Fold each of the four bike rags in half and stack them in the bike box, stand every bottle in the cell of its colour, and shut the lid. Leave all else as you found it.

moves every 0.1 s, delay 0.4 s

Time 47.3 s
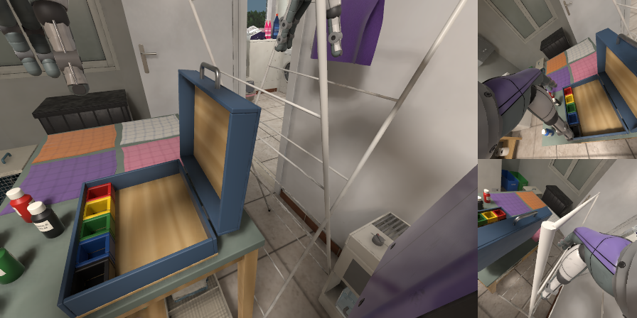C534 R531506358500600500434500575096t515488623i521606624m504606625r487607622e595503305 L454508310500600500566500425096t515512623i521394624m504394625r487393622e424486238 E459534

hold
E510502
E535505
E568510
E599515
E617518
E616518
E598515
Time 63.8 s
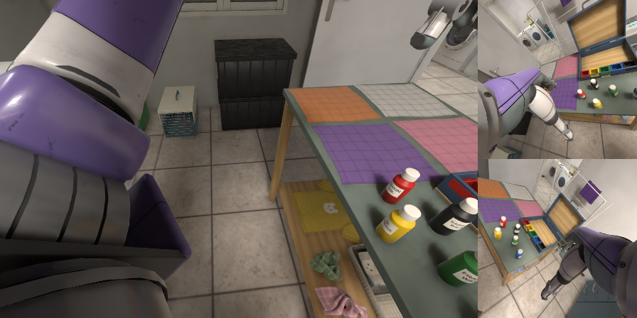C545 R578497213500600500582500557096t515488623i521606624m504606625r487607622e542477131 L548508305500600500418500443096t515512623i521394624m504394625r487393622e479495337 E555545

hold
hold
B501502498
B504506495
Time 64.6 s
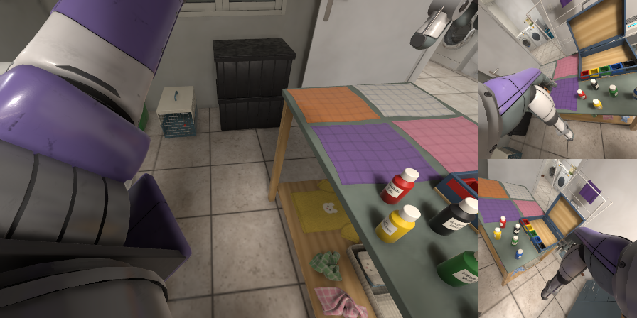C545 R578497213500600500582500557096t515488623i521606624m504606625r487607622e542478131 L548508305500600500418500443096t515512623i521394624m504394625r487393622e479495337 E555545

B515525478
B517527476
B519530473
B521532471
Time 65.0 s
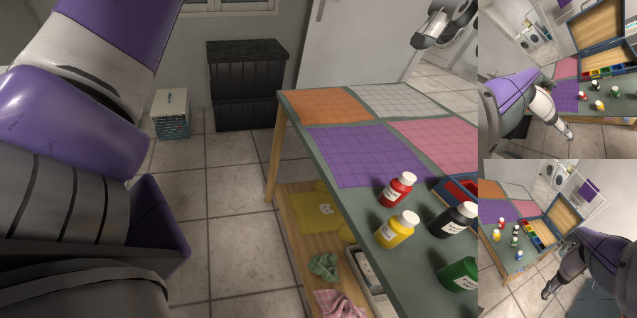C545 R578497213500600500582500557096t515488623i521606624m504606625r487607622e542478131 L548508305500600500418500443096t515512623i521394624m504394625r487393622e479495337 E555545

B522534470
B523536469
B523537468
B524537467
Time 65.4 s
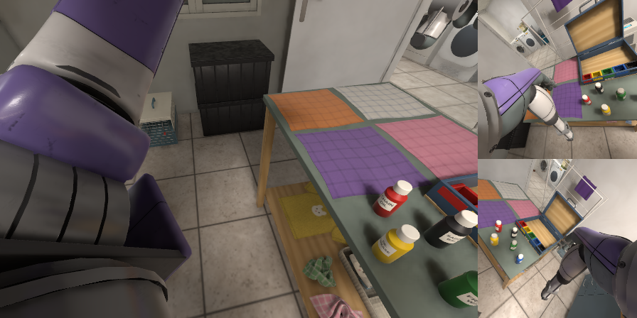C545 R578497213500600500582500557096t515488623i521606624m504606625r487607622e542478131 L548508305500600500418500443096t515512623i521394624m504394625r487393622e479495337 E555545

B524538466
B524537467
B524537467
B523536468
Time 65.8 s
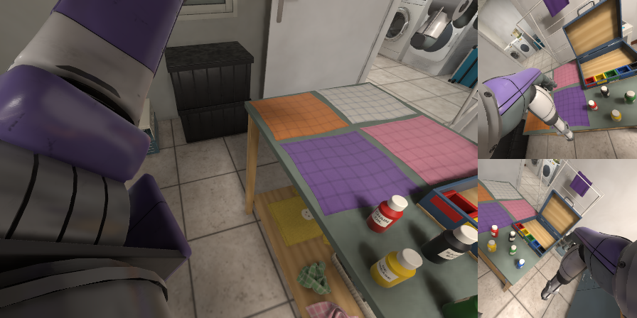C545 R578497213500600500582500557096t515488623i521606624m504606625r487607622e542478131 L548508305500600500418500443096t515512623i521394624m504394625r487393622e479495337 E555545

B522535469
B521533471
B520531472
B518529475
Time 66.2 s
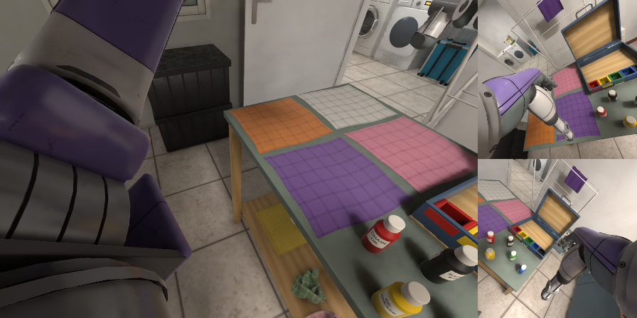C545 R578497213500600500582500557096t515488623i521606624m504606625r487607622e542478131 L548508305500600500418500443096t515512623i521394624m504394625r487393622e479495337 E555545

B516526477
B515523479
B512520482
B510517486
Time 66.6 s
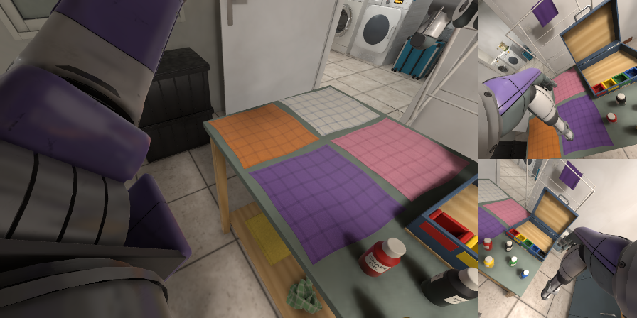C545 R578497213500600500582500557096t515488623i521606624m504606625r487607622e542478131 L548508305500600500418500443096t515512623i521394624m504394625r487393622e479495337 E555545

B508513489
B506509492
B503505496
hold
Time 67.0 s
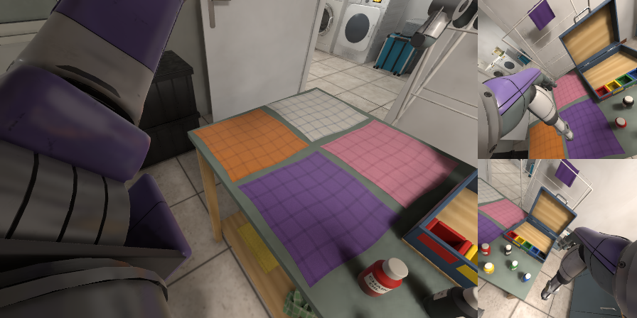C545 R578497213500600500582500557096t515488623i521606624m504606625r487607622e542477131 L548508305500600500418500443096t515512623i521394624m504394625r487393622e479495337 E555545

hold
hold
hold
hold
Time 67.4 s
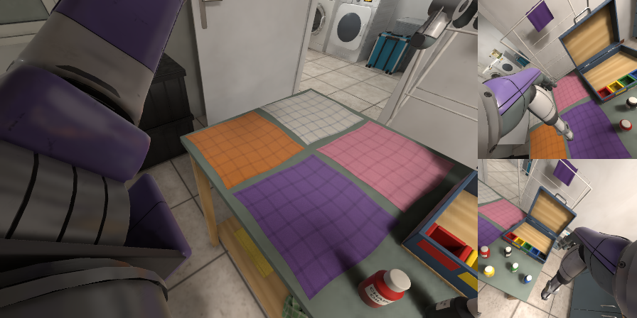C545 R578497213500600500582500557096t515488623i521606624m504606625r487607622e542477131 L548508305500600500418500443096t515512623i521394624m504394625r487393622e479495337 E555545

E493501
E472504
E440509
E406514
E380517
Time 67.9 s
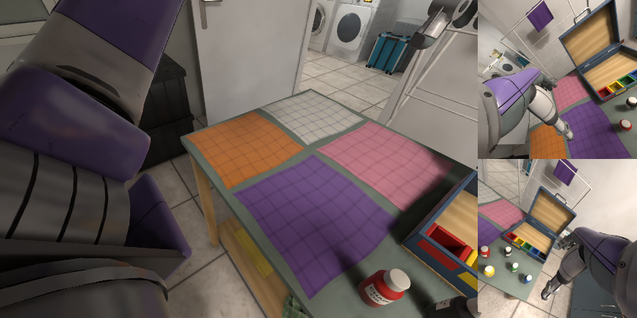C545 R578497213500600500582500557096t515488623i521606624m504606625r487607622e542477131 L548508305500600500418500443096t515512623i521394624m504394625r487393622e479495337 E555545

E368518
E373518
E394515
E428510
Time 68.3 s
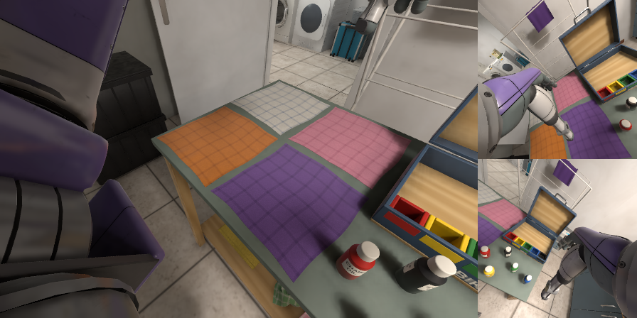C547 R580496229500600500569500572096t515488623i521606624m504606625r487607622e561477142 L533507313500600500431500428096t515512623i521394624m504394625r487393622e459494331 E544547

hold
hold
hold
hold
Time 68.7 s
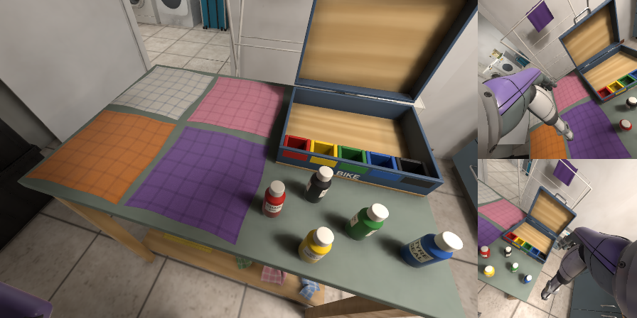C551 R570495272500600500522500597096t515488623i521606624m504606625r487607622e599476187 L486506320500600500478500402096t515512623i521394624m504394625r487393622e414493297 E513551

hold
hold
hold
B499501500
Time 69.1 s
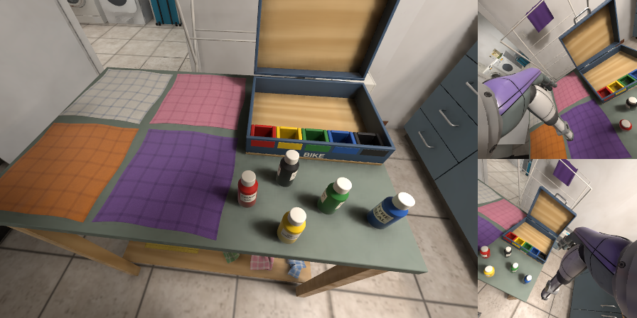C552 R564494282500600500509500600096t515488623i521606624m504606625r487607622e604475201 L475506317500600500491500400096t515512623i521394624m504394625r487393622e406493285 E505552

B497506500
B494512499
B491518499
B487523499
B485527499
B484531498
B483534498
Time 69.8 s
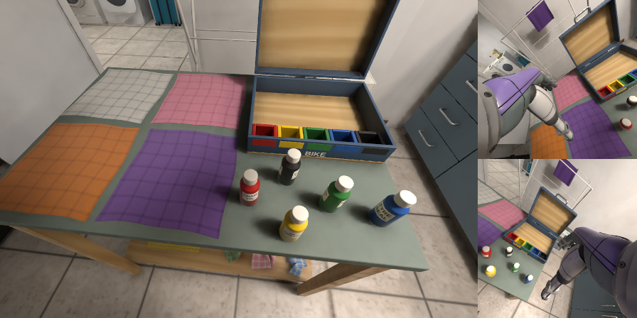C552 R564495282500600500509500600096t515488623i521606624m504606625r487607622e604475201 L475506317500600500491500400096t515512623i521394624m504394625r487393622e406492285 E505552

B482535498
B481536498
B481535498
B482534498
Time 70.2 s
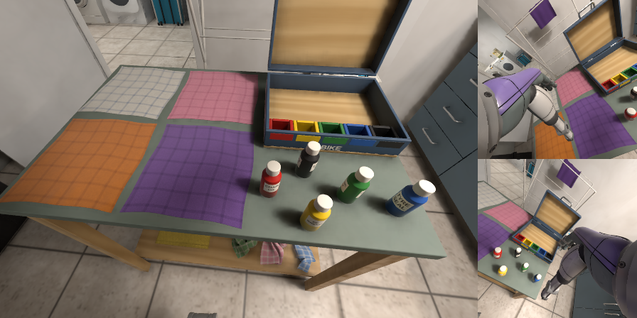C552 R564494282500600500509500600096t515488623i521606624m504606625r487607622e604475202 L475506317500600500491500400096t515512623i521394624m504394625r487393622e406493285 E505552

B484531499
B485528499
B487524499
B490519499
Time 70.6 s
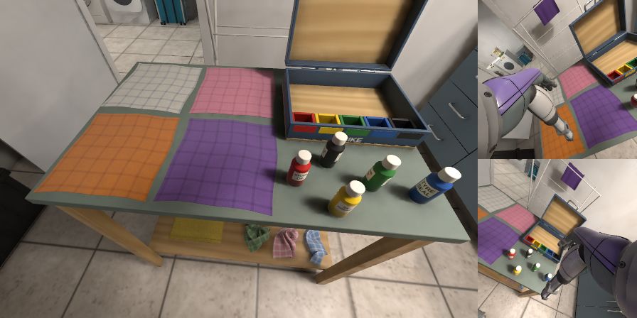C552 R564494282500600500509500600096t515488623i521606624m504606625r487607622e604475201 L475506317500600500491500400096t515512623i521394624m504394625r487393622e406493285 E505552

B493513499
B496507499
hold
hold
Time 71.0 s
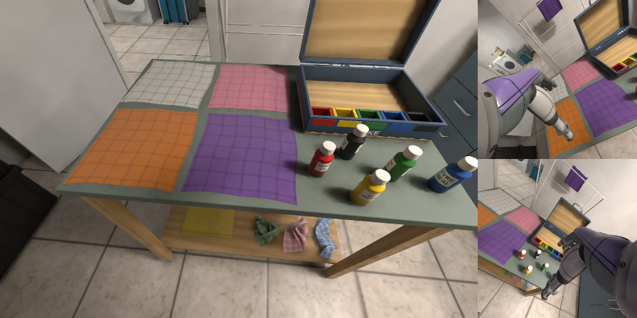C552 R564494282500600500509500600096t515488623i521606624m504606625r487607622e604475201 L475506317500600500491500400096t515512623i521394624m504394625r487393622e406493285 E505552

hold
hold
hold
hold
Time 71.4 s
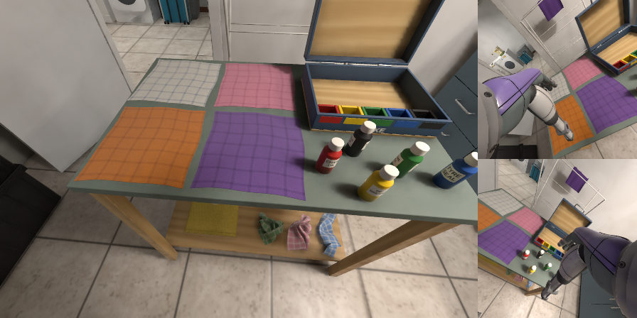C552 R564494282500600500509500600096t515488623i521606624m504606625r487607622e604475202 L475506317500600500491500400096t515512623i521394624m504394625r487393622e406493285 E505552

hold
R501500500
R504501500500501501500
R510502501501503503500
R517503503502504505500
R523506504502506506500
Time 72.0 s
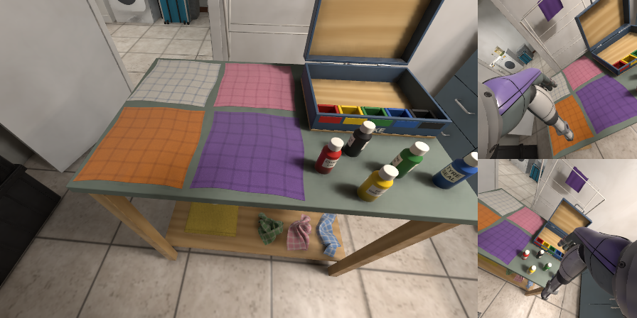C552 R564494282500600500509500600096t515488623i521606624m504606625r487607622e604475201 L475506317500600500491500400096t515512623i521394624m504394625r487393622e406493285 E505552

R529510505502507508500
R532514507502508510500e520532500
R533520510502508511500e520536503
R532526514501508512500e522542509
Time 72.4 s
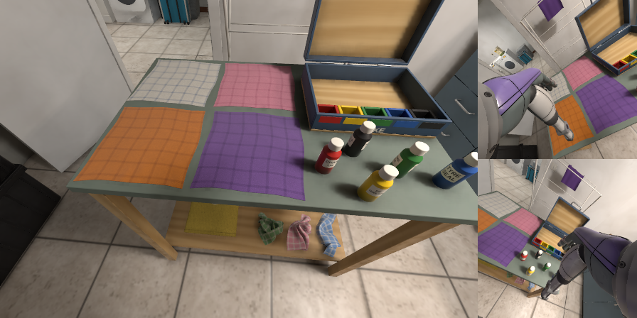C552 R570495283495600502514498599096t515488623i521606624m504606625r487607622e607479201 L475506317500600500491500400096t515512623i521394624m504394625r487393622e406493285 E505552

R526532518499506512500e521544517
R519537523498505511500e519546524
R510541529498504510500e516548532
R498542533497501509500e512543539
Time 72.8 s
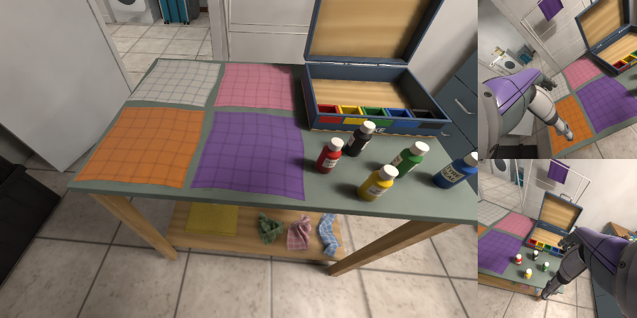C552 R583503286479598507525499597096t515488623i521606624m504606625r487607622e616493202 L475506317500600500491500400096t515512623i521394624m504394625r487393622e406493285 E505552

R485543537496498507500e506541547
R474540540496497503500e501535554
R463536540496495500500e495528557
R453530539497493498500e489519560
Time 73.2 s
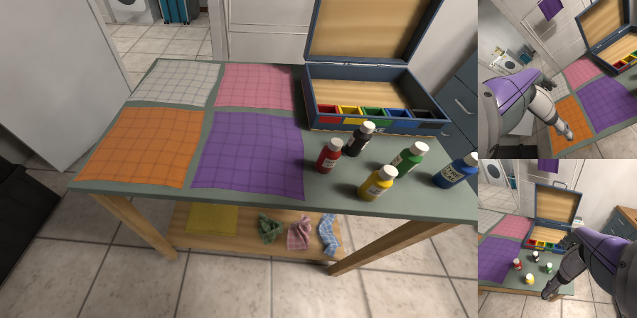C552 R589518297463593506531506595096t515488623i521606624m504606625r487607622e624513212 L475506317500600500491500400096t515512623i521394624m504394625r487393622e406493285 E505552

R448524535498492495500e484512559
R445519531500492492500e478504559
R446514526502492490500e476497552
R447511521503492489500e474491547
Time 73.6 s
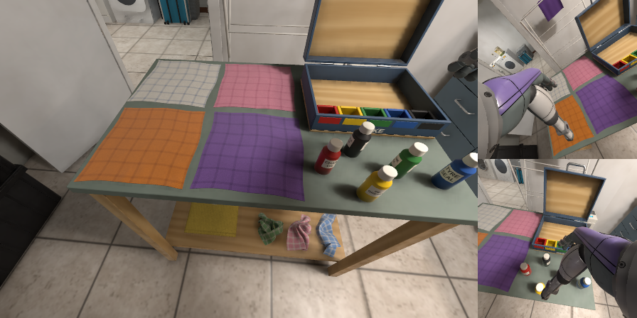C552 R576535314459591497525514596096t515488623i521606624m504606625r487607622e624528234 L475506317500600500491500400096t515512623i521394624m504394625r487393622e406492285 E505552

R451508516504493488500e473488542
R457506512504494489500e475488535
R464504509504495490500e477486528
R471503506504496491500e481487521
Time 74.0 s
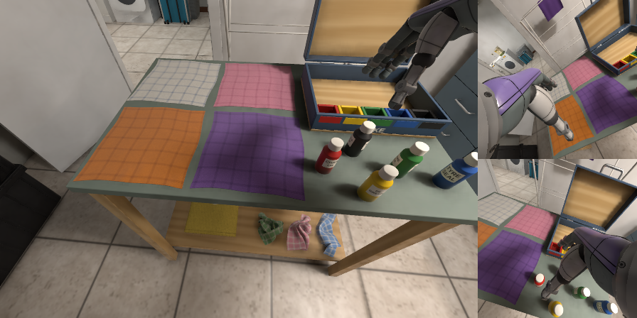C552 R554543326471595493515512598096t515488623i521606624m504606625r487607622e616531259 L475506317500600500491500400096t515512623i521394624m504394625r487393622e406493285 E505552

R477502505504496492500e484488516
R485501503503497495500
R492500502502499497500
hold
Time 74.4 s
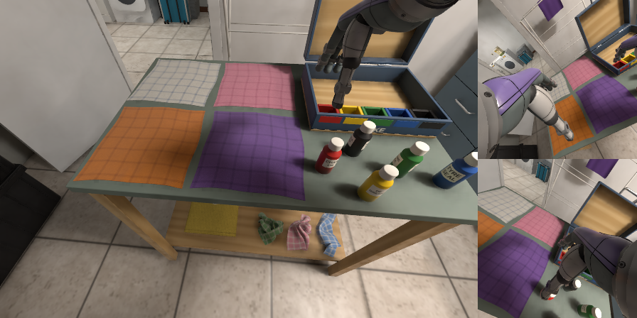C552 R537545331488599496507504600096t515488623i521606624m504606625r487607622e605525274 L475506317500600500491500400096t515512623i521394624m504394625r487393622e406493285 E505552

hold
hold
R500504500t500505501i500495501m500494500r500494500 L502508504t500495501i500505501m500506500r500506500
R500508500t500511501i500489501m500489500r500489500 L504517508500501499500t500489501i500511501m500511500r500511500
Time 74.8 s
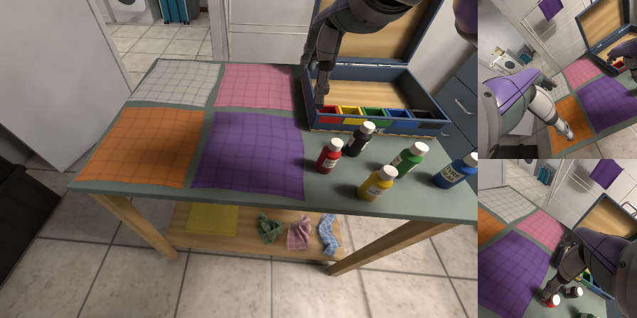C552 R531546333495600500504500600096t515488623i521606624m504606625r487607622e599522280 L475506317500600500491500400096t515512623i521394624m504394625r487393622e406493285 E505552

R500512501t500511501i500488501m500488500r500488500 L507527512t500489501i500512501m500512500r500512500
R500515501t500512500i500488500m500488500r500488500 L508534515500502499500t500488500i500512500m500512500r500512500
R500518501t500512500i500489500m500488500r500488500 L509539517500502499500t500488500i500511500m500512500r500512500
R500519501t500512500i500489500m500488500r500488500 L510542519500502499500t500488500i500511500m500512500r500512500
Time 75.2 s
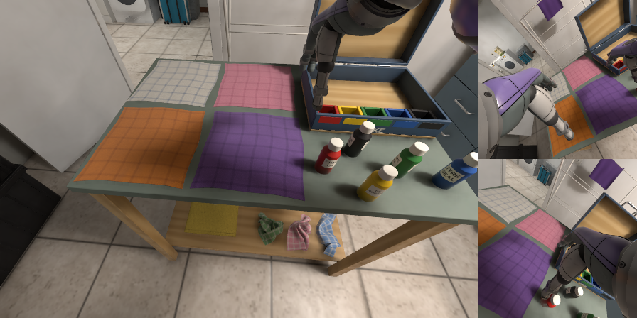C552 R531547333495600500504500600096t515491624i521602625m504603625r488603622e599522280 L475508319500600500491500400096t515509624i521398625m504397625r488397622e406493286 E505552

R499520501t500512500i500489500m500488500r500489500 L510543519500502498500t500488500i500511500m500511500r500511500e500521507
R499519501t500508500i500497500m500499500r500495500 L510543519500502498500i500503500m500501500r500505500e500520506
R500520501500501501500t500499500i500499500m500499500r500499500 L510543519500502499500t500501500i500501500m500501500e501521507
R500520501t500499500i500499500m500499500r500498500e502507497 L510543519500502499500t500501500i500501500m500501500r500502500e504522507
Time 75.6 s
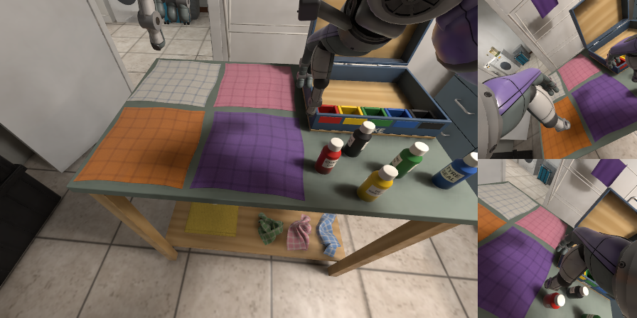C552 R531554333495600500505500600066t515506624i521586626m504587625r488587622e600525280 L479523325502600500488500401065t515494624i521414626m504413625r488413622e405501289 E505552

R500520501t500509499i500492499m500494499r500498500 L510544518500502498500t500491499i500508499m500505499e502522507
R500518501t500502500i500498500m500498500 L508544515t500498500i500502500m500502500
R500520501t500505500i500497500m500498500 L506546511501501499500t500495500i500503500m500502500
R500519501501501500500t500497500i500502500 L504545508t500503500i500498500
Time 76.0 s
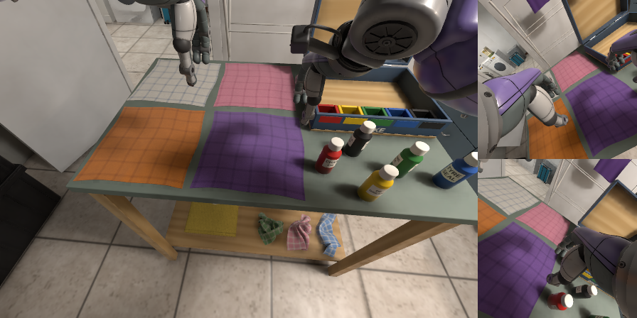C552 R531562334494600500505500600053t515513624i521581626m504582625r488580622e601530279 L484542333503600499485499401053t515486624i521419626m504418625r488420622e406510292 E505552

R500517501 L501541504
R499515500t500498500 L500536502
R500511500 L500528501e498511499
R500508500 L500520500
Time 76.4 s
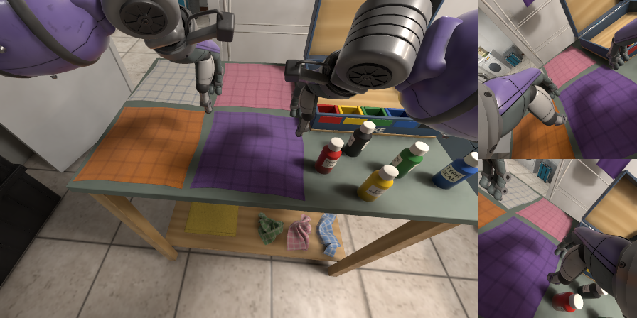C552 R531571334494600500506500600044t515518624i521576625m504578625r488578622e601533278 L487561339505600499483500401044t515482624i521424625m504422625r488422622e407520295 E505552

R500504501 L500510500
hold
hold
hold
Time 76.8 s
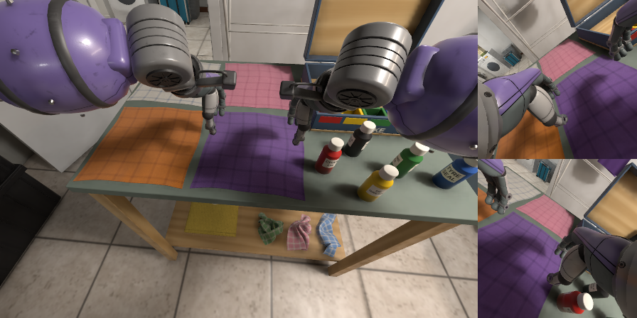C552 R531576334494600501506500600046t515516624i521577625m504577625r488578622e601537277 L487575340505600499483500401047t515484624i521423625m504422625r488422622e407527295 E505552

R500504500 L500504500
R501509500 L500508501499501500500
R501514501499501500500 L501514502
R502517502e500504499 L501517502
R501520502 L501520502
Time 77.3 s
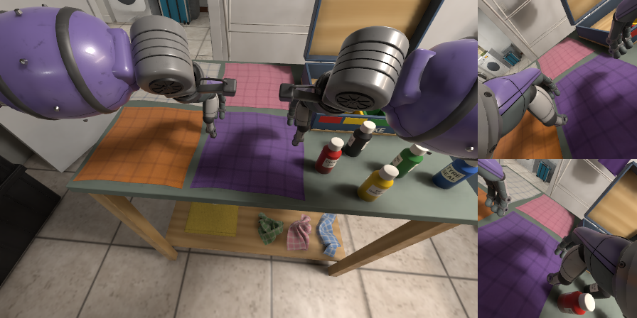C552 R531577334494600501506499600046t515516624i521577625m504577625r488578622e601537277 L487577340505600500483500401047t515484624i521423625m504422625r488422622e407528295 E505552

R501520501500500499500 L501520502
R501519501 L500519501
R500517500 L500517500
R500513499 L500513500
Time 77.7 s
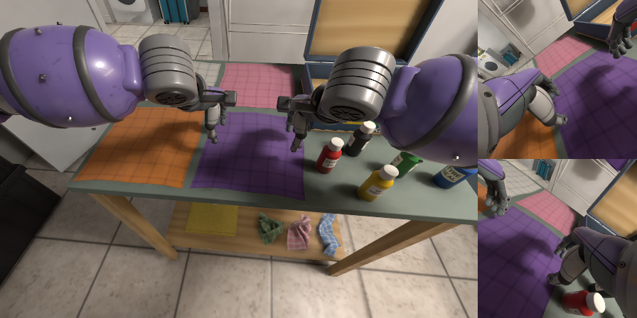C552 R531583335494600500507500600046t515516624i521577625m504577625r488578622e601539277 L487583341505600498482499402047t515484624i521423625m504422625r488422622e408531295 E505552

R500508500 L500508500
R500505500 L500505499
R500502500m500501500
hold
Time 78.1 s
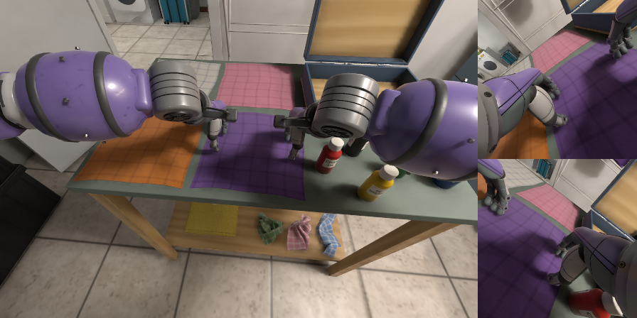C552 R532591335495600500507501600046t515516624i521577625m504577625r488578622e601543276 L488591341505600498482499402047t515484624i521423625m504422625r488422622e408536295 E505552

Rm500501501
Rt500503500i500498500m500499501r500497500 Lt500497500i500502500m500502500r500503500
Rt500505500i500496500m500496501r500495500 Lt500495500i500504500m500504500r500505500
Ri500496500r500495500 Li500504500r500505500
Rt500504500i500496500m500495500r500495500 Lt500496500i500504500r500505500
Rt500504500i500496500m500495500r500495500 Lt500497500i500504500m500504500r500505500
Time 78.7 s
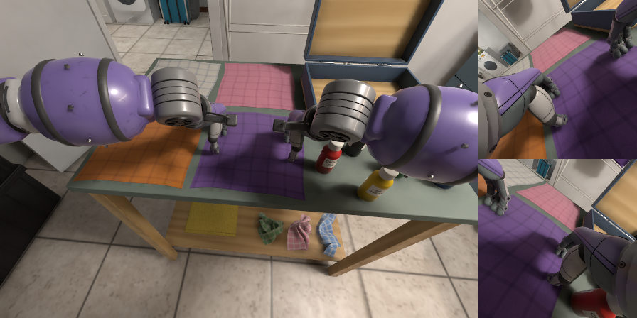C552 R532592335495600500507500600046t515516624i521577625m504577625r488578622e600544276 L488592341505600499482500402047t515484624i521423625m504422625r488422622e408537295 E505552

Rt500504500i500496500m500495500r500495500 Lt500497500i500504500m500505500r500505500
Rt500504500i500496500m500499500r500495500 Lt500497500i500504500r500505500
Rt500504500i500496500r500495500 Lt500497500i500504500m500499500r500505500
Rt500504500i500496500r500495500 Lt500497500i500504500m500499500r500505500
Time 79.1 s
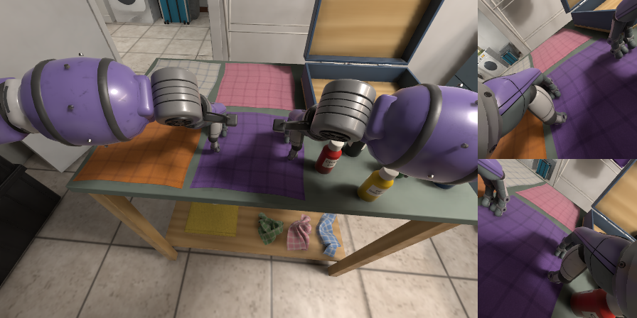C552 R532592335495600501507500600038t515521624i521572625m504575625r488572622e600544276 L488592341505600499482500402039t515479624i521428625m504423625r488428622e408537295 E505552

Rt500504500i500496500r500495500 Lt500497500i500504500r500505500
Rt500504500i500496500m500499500r500495500 Lt500496500i500504500r500505500
Rt500504500i500496500r500495500 Li500504500r500505500
Rt500504500i500496500r500495500 L500501500t500496500i500504500r500505500
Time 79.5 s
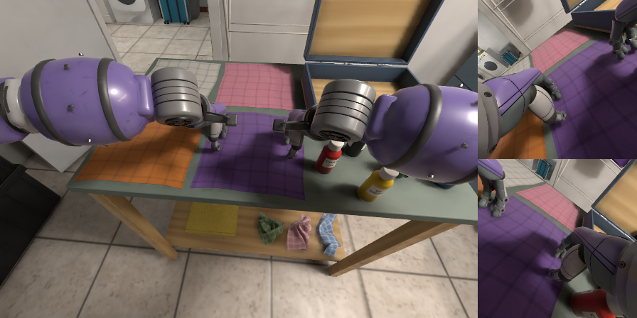C552 R532592335495600501507500600031t515526624i521567625m504575625r488566622e600544276 L488592341505600499482500402033t515476624i521433625m504423625r488434622e408537295 E505552

Rt500504500i500496500r500495500 Lt499496500i500504500r500505500
Rt500504500i500496500r500494500 Li500504500r500505500
Rt500504500i500496500r500494500 Lt500496500i500504500r500505500
Rt499504500i500495500r500494500 Lt500496500i500505500r500506500
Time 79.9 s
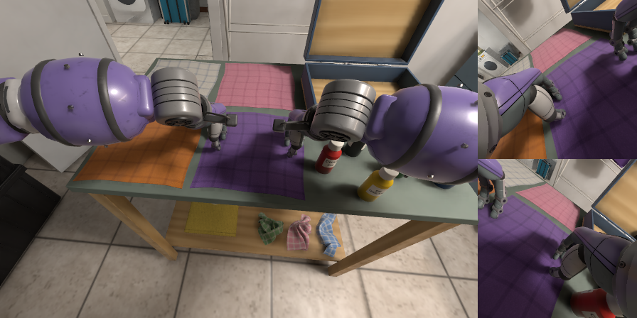C552 R532592335495600501507500600024t515530624i521563625m504576625r488560622e600544276 L488592341505600499482500402027t516472624i521437625m504423625r488441622e408537295 E505552

Rt499504500i500495500r500494500 Lt500496500i500505500r500506500
Rt500504500i500495500r500495500 Lt500496500i500505500r500506500
Rt500504500i500495500 Lt500496500i500505500
Rt500505500i500495500 Lt500496500i500505499
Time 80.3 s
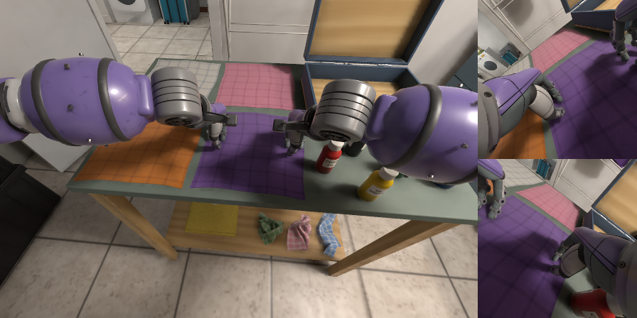C552 R532592335495600501507500600017t516535624i521558625m504576625r488553622e600544276 L488592341505600499482500402020t515468624i521442625m504423625r488447622e408537295 E505552

Rt500505500i500495499 Lt500496500i500505499
Rt500506500i500495499 Lt500496500i500504499
Rt500506499 Lt500495500
Rt500506499i500498499m500499500r500504500 Lt500494500
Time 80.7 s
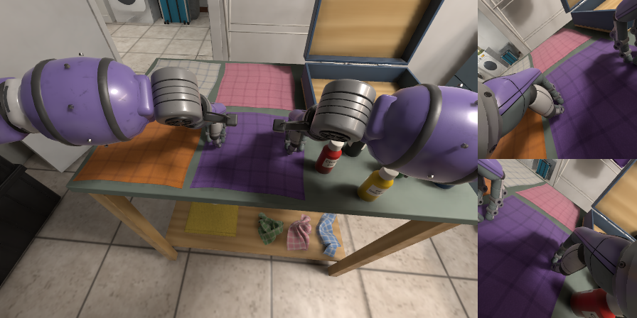C552 R532592335495600501507500600010t515539625i521552626m504576625r488547622e600544276 L488592341505600499482500402012t515463624i521448626m504423625r488453622e408537295 E505552

Rt501514495i499492497m500495499r500509500 Lt500493499
Rt503525489i498486494m500492498 Lt500492499
Rt504533483i497481491m500490497 Lt501491497i499504499m500502500r500489500
Rt505532484m500493498r500501500 Lt502480492i499511496m500506499
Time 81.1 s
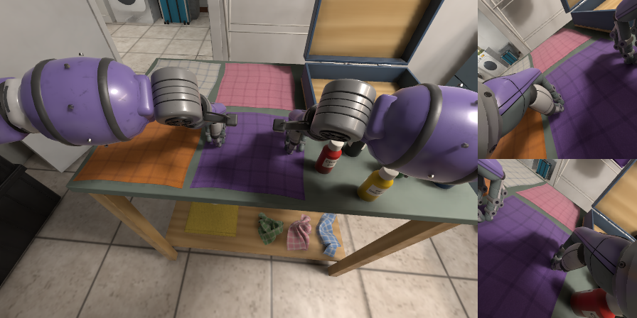C552 R532592335495600500507500600007t515541626i521550626m504576625r488547622e600544276 L488592341505600499482500402009t515461625i521450625m504423625r488453622e408537295 E505552

Rt507527487 Lt503468485i498519491m500511498r500493500
Rt507517491 Lt504467485i497521490m500511498
R500500500t507516492 Lt506472486
Lt507482491i498515492m500503499
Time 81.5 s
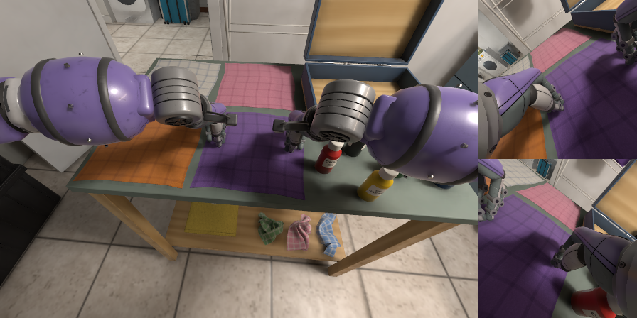C552 R532593335495600500507500600000t511553621i521545624m504567623r488556622e600544276 L488592341505600499482500402007t515458626i521449626m504423625r487449622e408537295 E505552

hold
Li498513493
R500500500
R500497500 L500497500
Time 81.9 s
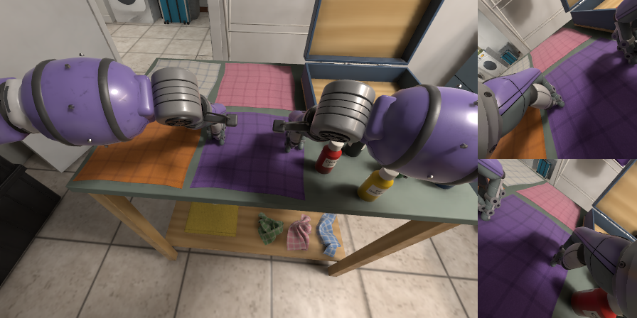C552 R532593335495600500507500600000t510557619i521543623m504567623r488555622e600544276 L488593341505600499482499402000t510441619i521457623m504432624r488445622e408537295 E505552

R500493500 L500493500
R500490500 L500489500e500492501
R500488500 L500488500e499490501
R500487500 L500487500
R500487500t508514492i498491495 L500488500t508490494i499508496m501501500
R500490500t506507496i499495496m500500501 L500490500t506498499i500503498m500498501
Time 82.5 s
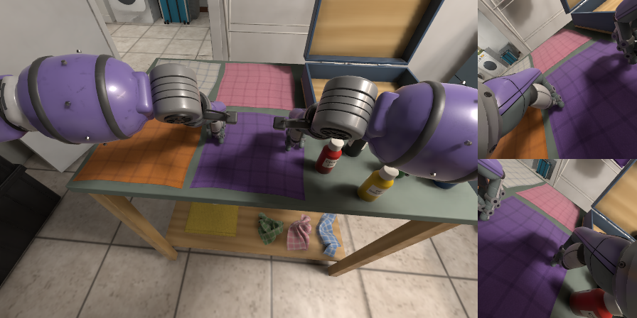C552 R532591335495600500507500600000t510557619i521543623m504567623r488555622e600544276 L488591341505600499482500402000t510442619i520457623m504432623r488445622e408536295 E505552

R500493500t505499501i500500498m500502501 L500492500t505506503i501498499m500496501
R500496500t503490505i501505500m500504501 Lt504511505i501495500m500495501
Rt503490506m500504501 Lt503514506i501493501m500501501r500503500
Rt503487505i501508502m500499501r500497500 Lm500504501r500505500
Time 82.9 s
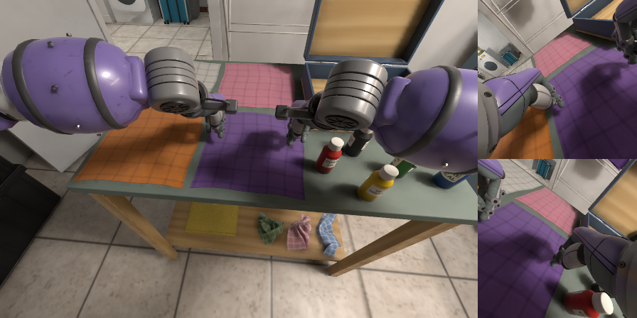C552 R532585335495600500507500600000t511558619i521543623m504567623r488555622e601542276 L488585341505600499482500402000t510442619i521456623m504432624r488445622e408533295 E505552

Rt503489504i501506503m500496501r500496500 Li502494502
Rt503487503i502511503m500488501r500504500 Lt503510502i502490502m500512500r500495500
R500501500t502481503i502515502m500494500r500511500 Lt503514502i501486501m500505500r500489500
Rt502481502i502518500m500503499r500517500 Lt502518501i501483500m500497499r500485500
